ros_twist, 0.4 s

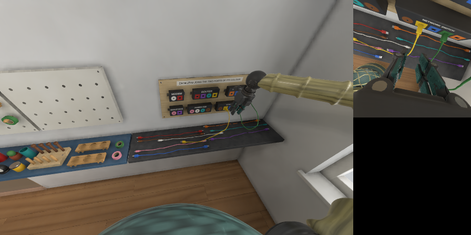R 688 -464 978, 24 0 -97, 3 -100 0, 30. Base. Camera 135 -12 1433, 76 -10 -65, -13 -99 0

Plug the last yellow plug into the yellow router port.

twist: {linear: {x: -0.140, y: 0.057, z: 0.009}, angular: {x: -0.03, y: 0.08, z: 0.48}}
gripper: {position: 0.030}
cmd_vel: {linear: {x: 0.000, y: 0.000}, angular: {z: 0.000}}
